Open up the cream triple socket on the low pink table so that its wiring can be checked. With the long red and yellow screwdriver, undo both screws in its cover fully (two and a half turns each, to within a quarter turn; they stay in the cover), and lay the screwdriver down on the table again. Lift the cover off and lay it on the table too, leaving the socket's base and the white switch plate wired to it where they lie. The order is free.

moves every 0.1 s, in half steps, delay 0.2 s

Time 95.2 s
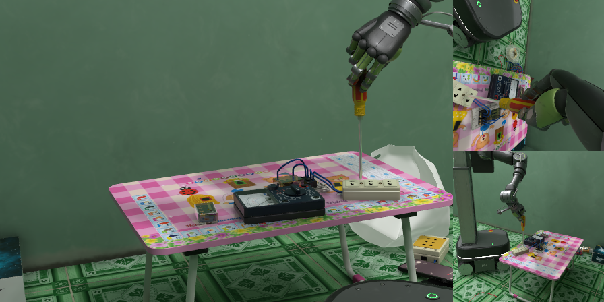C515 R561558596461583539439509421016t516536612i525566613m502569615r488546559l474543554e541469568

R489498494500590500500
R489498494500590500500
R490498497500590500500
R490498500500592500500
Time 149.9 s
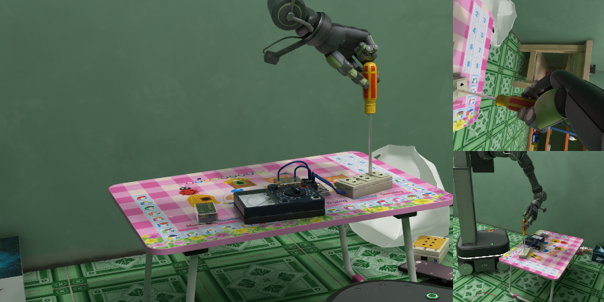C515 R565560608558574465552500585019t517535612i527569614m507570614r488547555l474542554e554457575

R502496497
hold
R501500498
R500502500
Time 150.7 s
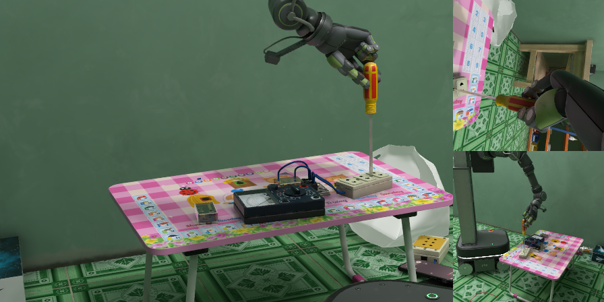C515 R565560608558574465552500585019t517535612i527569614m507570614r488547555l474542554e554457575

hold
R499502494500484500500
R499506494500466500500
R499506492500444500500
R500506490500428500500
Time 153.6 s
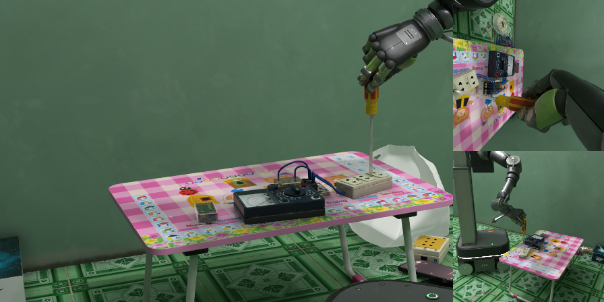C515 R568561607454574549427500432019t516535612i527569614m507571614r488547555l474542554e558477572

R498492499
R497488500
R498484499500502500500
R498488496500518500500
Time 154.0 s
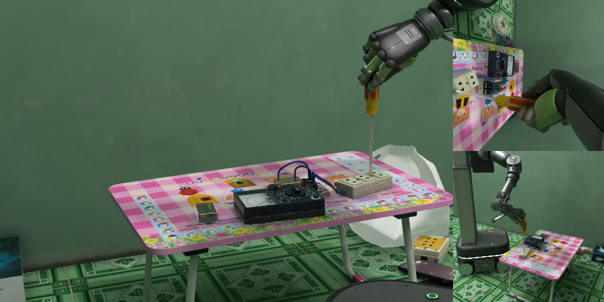C515 R568560607454574549427500432019t517535612i527569614m507570614r488547555l474542554e557476572

R496494495500538500500
R494498495500560500500
R492498494500578500500
R489498494500588500500
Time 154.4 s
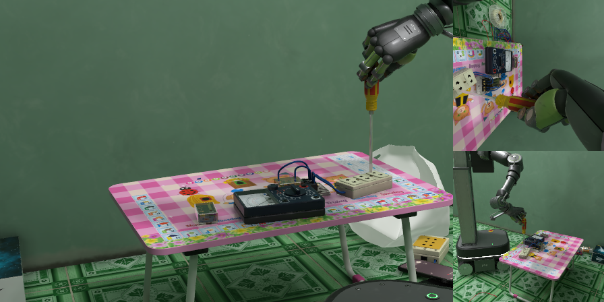C515 R568558607463574557416500446019t517535612i527569614m507570614r488547555l474542554e553471573

R488498496500590500500
R490498497500590500500
R488498499500590500500
R490498500500590500500e496440499
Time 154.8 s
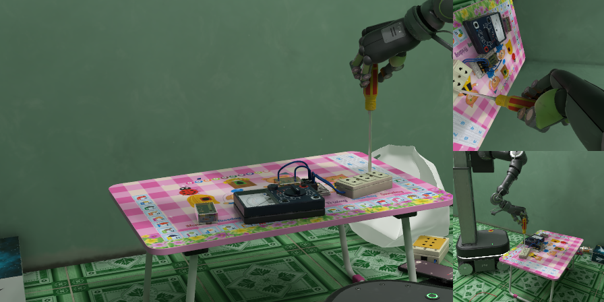C515 R567558607503574567400500504019t517535612i527569614m507570614r488547555l474542554e548459573

R490498503500590500500e503448500
R491498506501592498500
R491498506501592498500
R491496508501590498500
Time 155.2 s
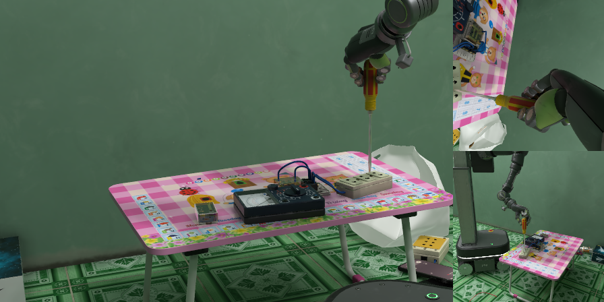C515 R566559607542574552423500563019t517535612i527569614m507570614r488547555l474542554e548448573

R493496510500590500500e501490498
R494496511500590500500e508498503
R498498513501590498500e516514509
R499498512501592498500
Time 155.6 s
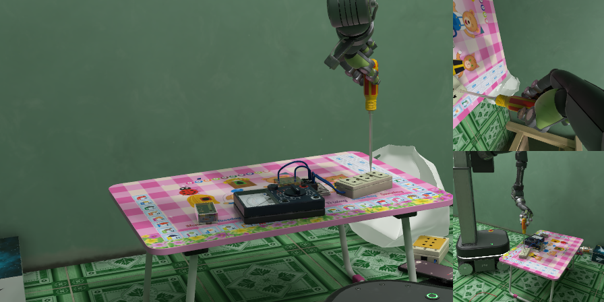C515 R565558607565574516475500597019t517535612i527569614m507570614r488547555l474542554e547446572

R503498510498592499500
R504498508500592500500
R505498506500588500500
R506498505500572500500
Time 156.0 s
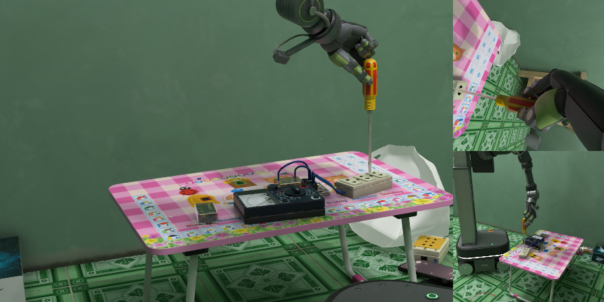C515 R565558608562574474539501592019t517535612i527569614m507570614r488547555l474542554e552453575

R505498504500554500500
R502498501500530500500
R500498500
hold
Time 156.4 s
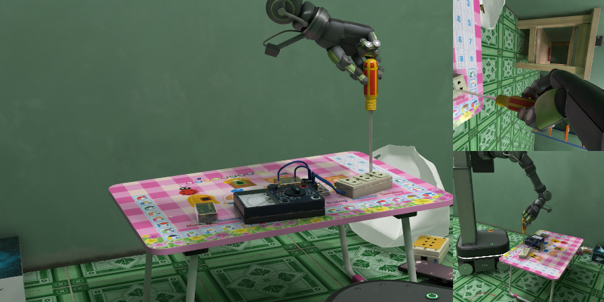C515 R565559609543574448576500565019t517535612i527569614m507570614r488547555l474542554e554462575

hold
R500502500500496500500
R502506501500492500500
R501506498
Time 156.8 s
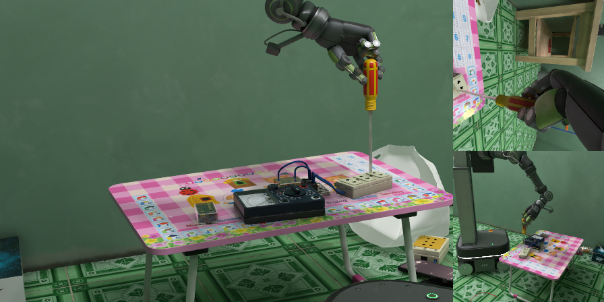C515 R565559609543574448577501564019t517535612i527569614m507570614r488547555l474542554e554462575

R501504498
hold
R500502500
hold
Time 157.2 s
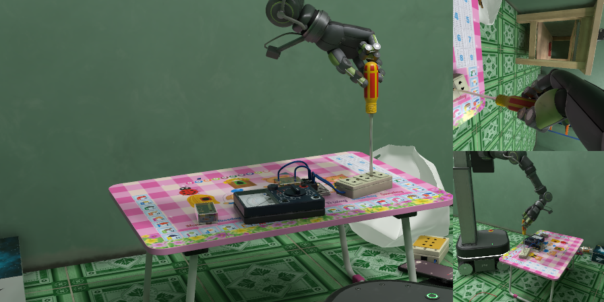C515 R566560609544574449575501566019t517535612i527569614m507570614r488547555l474542554e554463575

hold
R500496497
R500494497
hold
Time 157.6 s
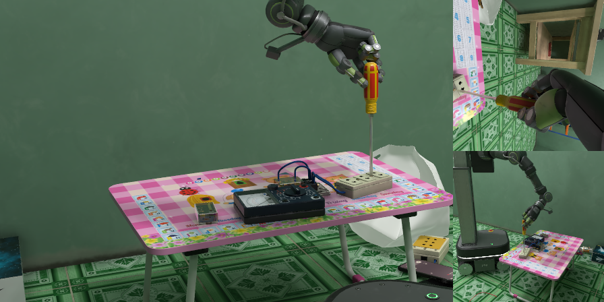C515 R565560609544574449575501566019t517535612i527569614m507570614r488547555l474542554e553463575

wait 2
R498498499
R498500499
R498502499
R501502498
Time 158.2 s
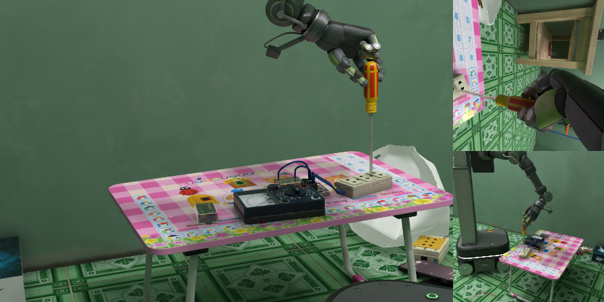C515 R565560609544574449575501566019t517535612i527569614m507570614r488547555l474542554e553462575

hold
hold
R507500500500498503500
R513500500500496507500
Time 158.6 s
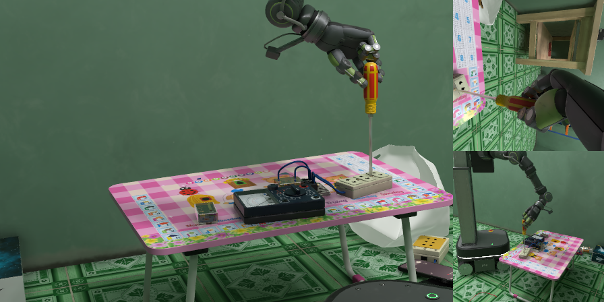C515 R565560609544574449575501566019t517535612i527569614m507570614r488547555l474542554e553463575

R512502497500490507500
R504502495500486503500
R491502496501486498500
R485500496500488493500
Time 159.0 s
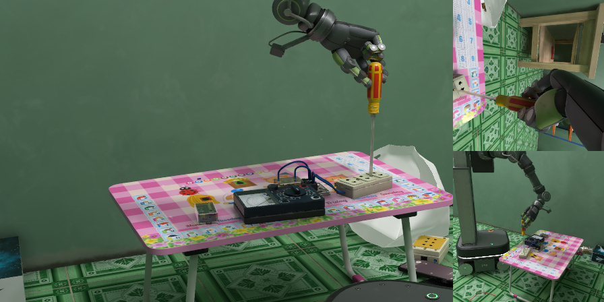C515 R567560609544575452571503570019t517535612i527569614m507570614r488547555l474542554e556459576

R488500499
R496500499
hold
hold
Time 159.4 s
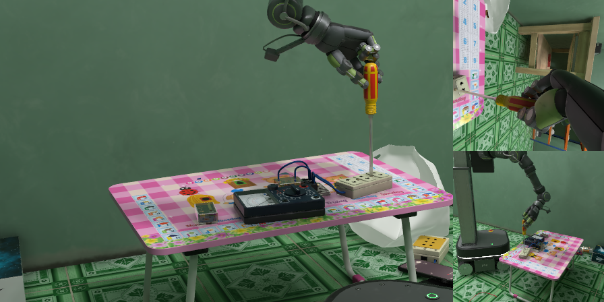C515 R565560609549574454567501574019t517535612i527569614m507570614r488547555l474542554e553460575

R498502496500484500500
R498506493500466500500
R496506492500444500500
R497504490500426500500
R498504489500418500500
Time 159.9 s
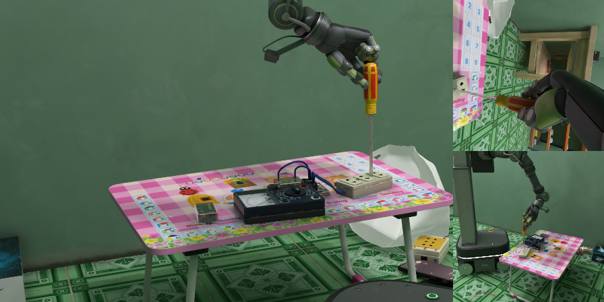C515 R565561609556574462556500583019t516535612i527569614m507570614r488547555l474542554e552457575

R501504486499418502500
R502504487499418502500
R505504486500418500500
R506504489500418500500
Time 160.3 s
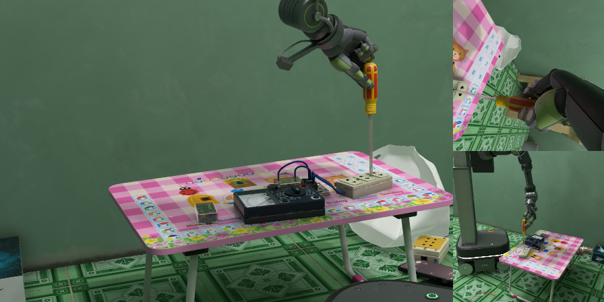C515 R565561608568574498502500600019t516535612i527569614m507570614r488547555l474542554e546449572

R506504489497418500500
R507504490497418500500
R508504489499418502500
R510504490499416502500
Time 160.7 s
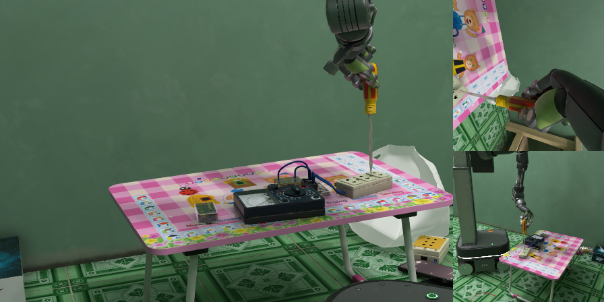C515 R566561607558573535448500585019t516535612i527569614m507570614r488547555l474542554e543450570

R509504492498418499500
R509504494498418499500
R510504497497418500500e516554505
R511504498497416500500
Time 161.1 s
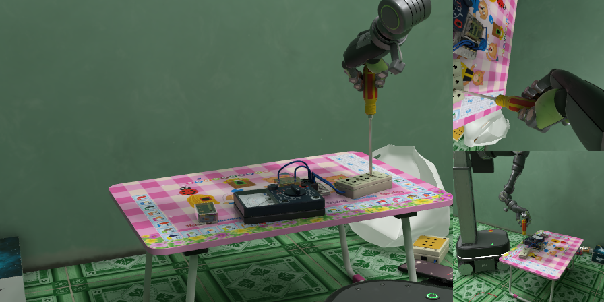C515 R566561607530573561410501543019t516535612i527569614m507570614r488547555l474542554e544458571

R513504500500416500500
R510504500500416500500
R509504502498418499500
R509504504498418499500
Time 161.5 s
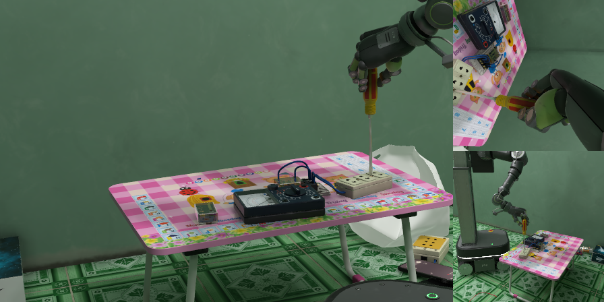C515 R567561607491573567401501487019t516535612i527569614m507570614r488547555l474542554e548469571

R508504506498418499500
R506504505498416499500e555538503
R504504505498418499500e561522508
R504504505500434500500e558512509
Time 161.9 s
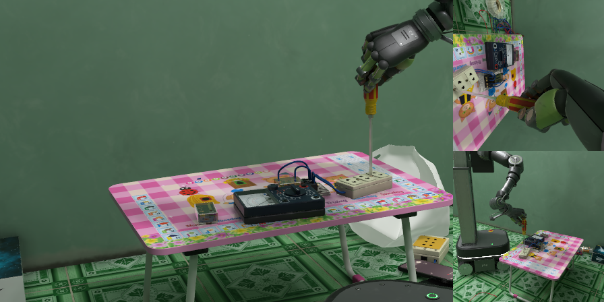C515 R568561607456574551424500435019t516535612i527569614m507570614r488547555l474542554e556479571

R504504505501452498500
R500504503501472498500
hold
hold
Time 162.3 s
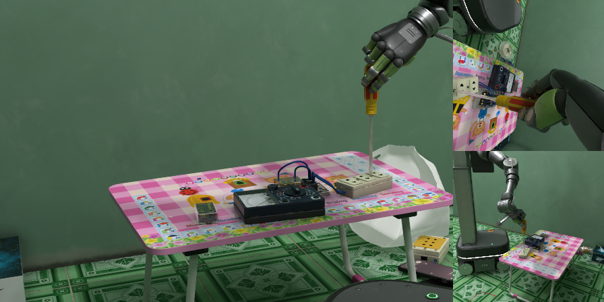C515 R569561608439574529457500409019t516535612i527569614m507570614r488547555l474542554e565481572

hold
R497498500
R497492500e496488505
R497486500e497482508
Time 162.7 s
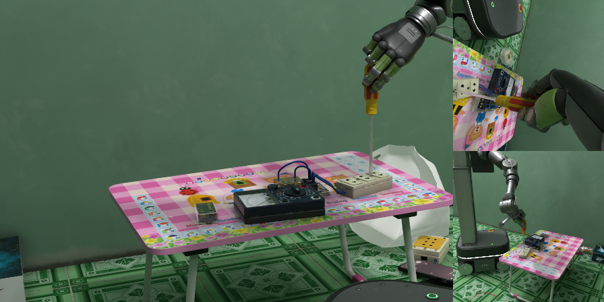C515 R569561608439574528459501409019t516535612i527569614m507570614r488547555l474542554e565481572

R501484498500504500500e497480508
R498488496500518500500
R498494493500536500500
R495498494500560500500
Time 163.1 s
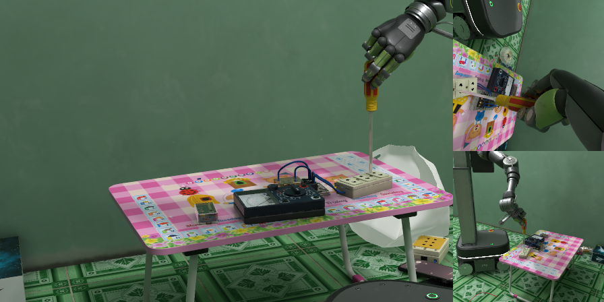C515 R569558608441574531455501411019t517535612i527569614m507570614r488547555l474542554e563477573

R494498491500580500500
R493498490500588500500
R492498491500590500500
R492498494500590500500
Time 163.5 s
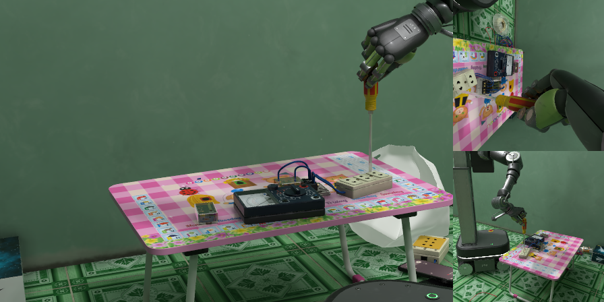C515 R568558607463574556417501444019t517535612i527569614m507570614r488547555l474542554e556469574

R491498496500590500500
R489498494500590500500
R490498497500590500500
R490498500501590498500
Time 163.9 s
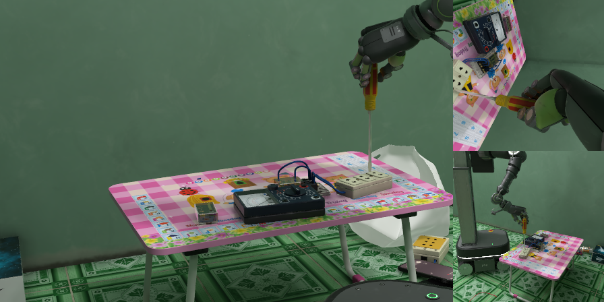C515 R567558607503574567400500505019t517535612i527569614m507570614r488547555l474542554e552457575

R492498501501590498500e506456499
R490498503501590498500
R494498505500590500500
R492496507501590498500
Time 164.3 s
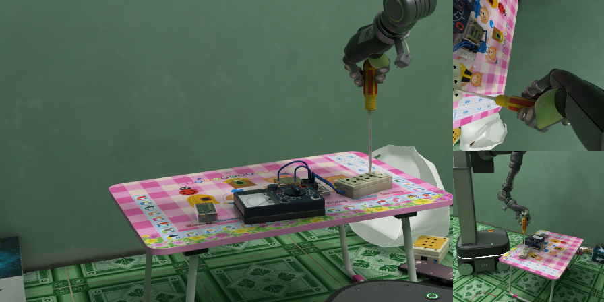C515 R566559607543574552422501563019t517535612i527569614m507570614r488547555l474542554e552448574

R493496510503592500500e497494498
R494498511503592500500e502504501
R499498512501592498500e506514505
R500498510500590500500e510524507
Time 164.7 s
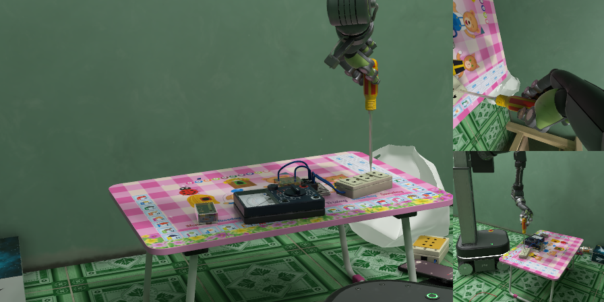C515 R565558607565574516476500597019t517535612i527569614m507570614r488547555l474542554e552446574

R501498508500588500500e517536510
R502498507500574500500
R502498504500554500500
R502498501500530500500
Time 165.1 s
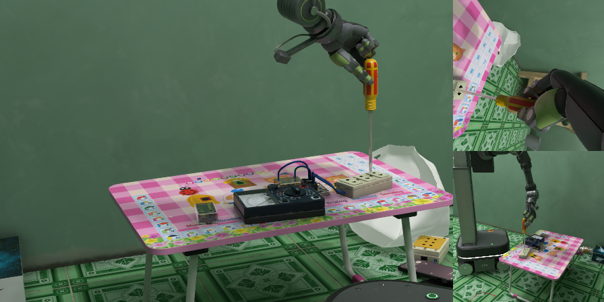C515 R565559608563574476534501594019t517535612i527569614m507570614r488547555l474542554e554452575

hold
R501498498
hold
hold
